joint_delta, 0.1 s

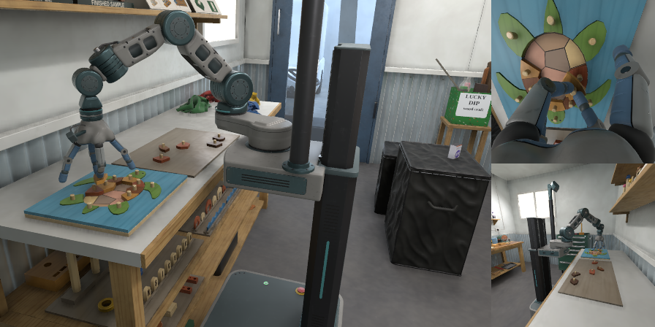R joints 21 -69 39 88 0 54 88, 510 271 883, 0 0 -100, 77 -63 0, 6, tips 0 -11 157, 97 0 156, 0 14 156, -97 0 156. Torso joints 592. Base. Camera -183 1101 1309, 26 -89 -36, -96 -29 3

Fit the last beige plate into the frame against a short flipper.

R450522525460504511529494t500510495i501500500m500484491r499500500 B500500500
